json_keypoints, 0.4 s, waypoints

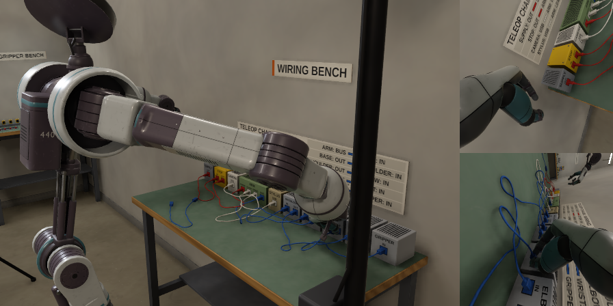R 764 -372 54, 72 1 -70, 1 100 2, 0, tips 24 45 153, 26 74 155, 9 56 78. L 756 581 204, 21 32 -92, -83 56 0, 14, tips 21 -34 153, 23 -83 155, 9 -54 93. Base. Camera -370 -1276 739, 58 77 -27, 80 -60 -2
{"right": {"points": [678.2, -373.1, 137.3, 764.2, -382.3, 53.5, 764.4, -362.3, 53.9], "thumb": [23.6, 44.8, 152.9], "index": [26.4, 74.1, 154.8], "middle": [8.8, 55.8, 78.1]}, "left": {"points": [730.8, 543.1, 314.9, 742.3, 590.6, 203.9, 770.4, 571.5, 203.9], "thumb": [21.1, -34.1, 153.1], "index": [22.9, -82.5, 154.5], "middle": [8.8, -54.3, 92.9]}, "base": [0.0, 0.0, 0.000]}

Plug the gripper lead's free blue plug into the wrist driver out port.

{"right": {"points": [687.4, -373.8, 136.0, 773.5, -383.6, 52.5, 773.8, -363.6, 52.8], "thumb": [25.9, 75.8, 139.8], "index": [29.4, 43.1, 140.6], "middle": [8.8, 55.4, 78.5]}, "left": {"points": [731.9, 543.0, 313.9, 743.2, 590.5, 203.0, 771.4, 571.3, 202.9], "thumb": [21.2, -33.6, 153.2], "middle": [8.8, -54.4, 93.1]}, "base": [0.2, 0.0, 0.000]}
